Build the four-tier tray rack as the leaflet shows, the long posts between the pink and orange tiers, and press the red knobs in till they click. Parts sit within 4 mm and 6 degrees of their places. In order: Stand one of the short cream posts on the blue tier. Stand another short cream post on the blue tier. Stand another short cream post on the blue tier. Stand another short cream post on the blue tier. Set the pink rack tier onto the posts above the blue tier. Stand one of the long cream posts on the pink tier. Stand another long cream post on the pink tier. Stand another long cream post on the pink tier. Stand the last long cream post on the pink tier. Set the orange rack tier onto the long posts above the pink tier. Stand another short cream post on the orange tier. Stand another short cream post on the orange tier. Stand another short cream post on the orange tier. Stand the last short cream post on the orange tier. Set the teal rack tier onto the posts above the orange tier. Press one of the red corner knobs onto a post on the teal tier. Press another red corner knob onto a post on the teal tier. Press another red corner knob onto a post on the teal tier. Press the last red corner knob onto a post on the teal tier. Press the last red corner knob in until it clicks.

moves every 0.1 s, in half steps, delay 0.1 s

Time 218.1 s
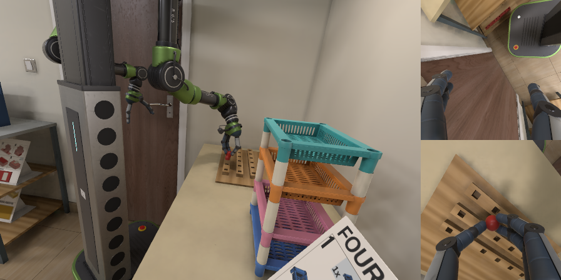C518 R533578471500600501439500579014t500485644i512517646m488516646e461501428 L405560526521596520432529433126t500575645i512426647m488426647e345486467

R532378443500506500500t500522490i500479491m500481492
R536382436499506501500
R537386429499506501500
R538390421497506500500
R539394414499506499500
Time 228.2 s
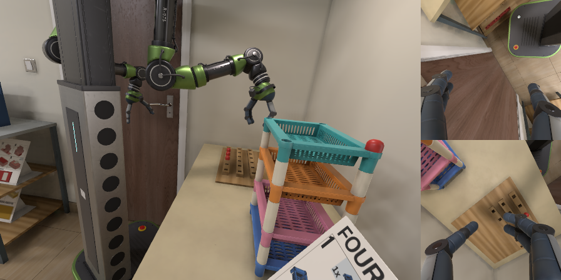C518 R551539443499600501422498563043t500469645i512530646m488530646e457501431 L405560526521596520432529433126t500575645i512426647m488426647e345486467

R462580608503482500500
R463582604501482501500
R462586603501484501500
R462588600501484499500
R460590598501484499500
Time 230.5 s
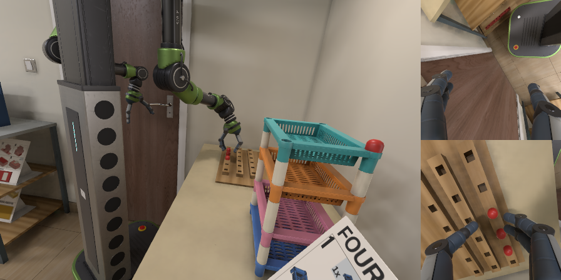C518 R533586490500600500408500540043t500469645i512530646m488530646e467501433 L405560526521596520432529433126t500575645i512426647m488426647e345486467

R500514500
R499530499t500507499i500494499m500495499
R497546500t500502500i500497500m500497500
R497552500t500506499i500495499m500495499
R497544500t500514496i500488497m500488497
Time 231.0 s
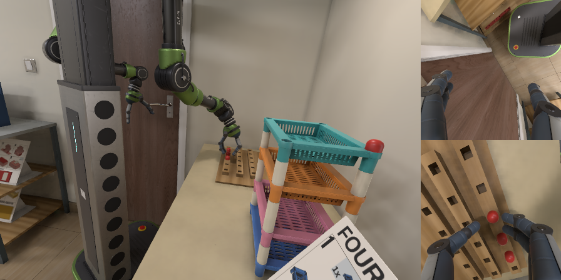C518 R533592490500600500408500540037t500473645i512526646m488527646e468501435 L405560526521596520432529433126t500575645i512426647m488426647e345486467

R499530499499498499500t500502500i500498500m500498500
Rt500507498i500494499m500494499
R499506499t500492503i500506502m500505502
Rt500494502
hold
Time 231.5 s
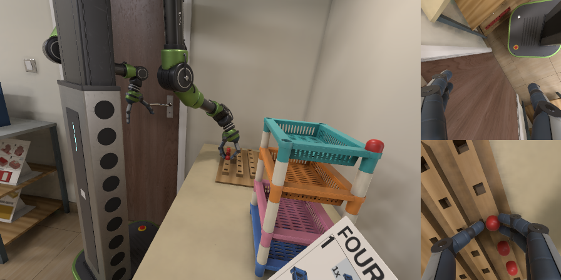C518 R533597490500600499408500539027t500478644i512522646m488522646e469501437 L405560526521596520432529433126t500575645i512426647m488426647e345486467

hold
hold
Rt500508500i500492500m500492500
Rt500511500i500488500m500488500
Rt500512500i500488500m500488500
Rt500502499i500498499m500498499
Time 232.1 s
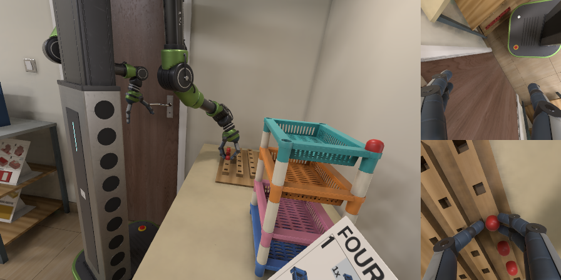C518 R533597490500600499408500539019t500481645i512518647m488517647e469501437 L405560526521596520432529433126t500575645i512426647m488426647e345486467

Rt500508496i500493497m500493497
Rt500518491i500486493m500486493
Rt500524488i500481492m500482492
Rt500522489m500482492
R500488500500502500500i500481492m500481492
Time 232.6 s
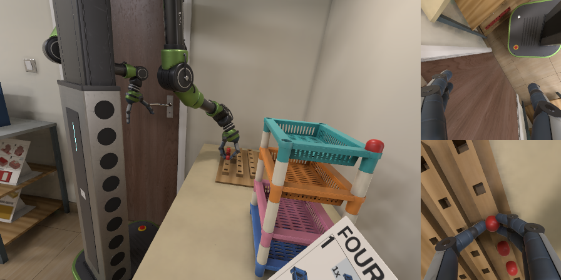C518 R533597490500600499408500539014t500485643i512516646m488516646e469501437 L405560526521596520432529433126t500575645i512426647m488426647e345486467

R501470499503502500500t500521490
R505446494503508500500
R513420482500516500500
R520402469500524500500
R523390456500528500500
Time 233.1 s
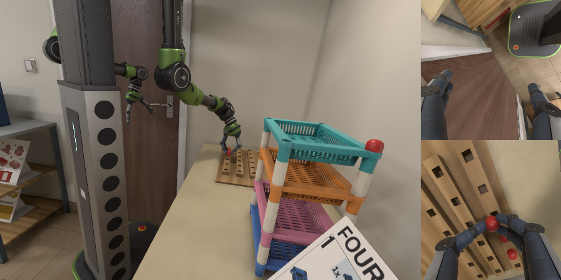C518 R534587488500600500411500545014t500485643i512516646m488515646e467501434 L405560526521596520432529433126t500575645i512426647m488426647e345486467

R523386445500530500500
R522386436500530500500
R519388428499530501500
R514392421499532501500
R510394417497532500500
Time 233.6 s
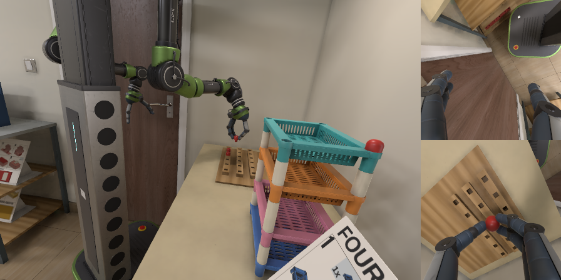C518 R539563476500600501423499563014t500485643i512516646m488515646e462501429 L405560526521596520432529433126t500575645i512426647m488426647e345486467

R507398412497532500500
R503404406497532500500
R499408402499532501500
R497412398499532501500
R493418394499530501500
